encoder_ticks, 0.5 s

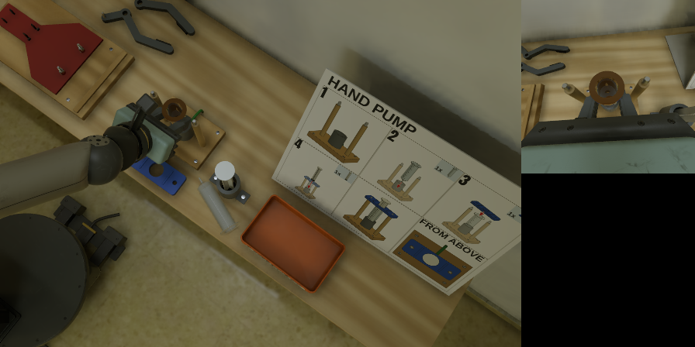R joints 70 32 40 108 39 14 -78, 574 -307 116, 71 1 -71, 1 -100 0, 30. Torso joints 426. Camera 399 -632 1027, 19 14 -97, 59 -81 0
2848,2414,2500,3278,2495,2202,1161,30,426

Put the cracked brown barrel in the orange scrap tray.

2830,2368,2472,3264,2486,2251,1202,0,426
